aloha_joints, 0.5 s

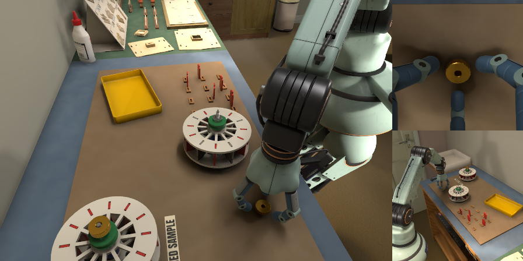R joints -56 46 76 -8 54 -11, 322 503 36, 0 -1 -100, 32 95 -1, 48, tips 0 -32 147, 28 16 146, -28 16 146. Torso joints 282. Base. Camera 444 801 487, 3 -75 -66, -100 -4 0
[-0.980, 0.809, 1.331, -0.137, 0.946, -0.187, 0.34, 0.000, -0.032, 0.147, 0.028, 0.016, 0.146, -0.028, 0.016, 0.146, 0.282, 0.000, 0.000, 0.000]

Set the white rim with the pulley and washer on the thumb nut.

[-0.922, 0.624, 1.368, -0.121, 1.086, -0.268, 0.34, 0.000, -0.032, 0.146, 0.028, 0.016, 0.146, -0.028, 0.016, 0.146, 0.282, 0.000, 0.000, 0.000]
